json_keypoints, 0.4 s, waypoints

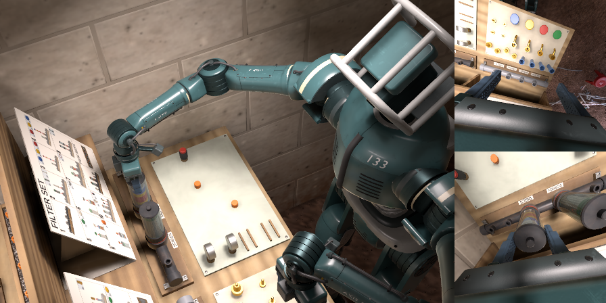R 548 -420 203, 0 1 -100, 22 97 1, 55. L 406 199 413, 0 0 -100, 0 100 0, 110. Base. Camera 721 586 1530, -27 -57 -78, -88 48 -5
{"right": {"points": [547.8, -420.6, 322.8, 539.9, -456.6, 202.5, 556.7, -383.1, 203.1]}, "left": {"points": [406.2, 199.2, 533.1, 406.2, 264.2, 413.1, 406.2, 134.2, 413.2]}, "base": [0.0, 0.0, 0.000]}

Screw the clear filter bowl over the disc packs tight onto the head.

{"right": {"points": [546.9, -421.2, 322.8, 515.3, -436.9, 202.6, 580.4, -405.3, 203.1]}, "left": {"points": [406.1, 198.9, 533.3, 406.1, 263.9, 413.3, 406.1, 133.9, 413.2]}, "base": [0.1, -0.1, 0.000]}
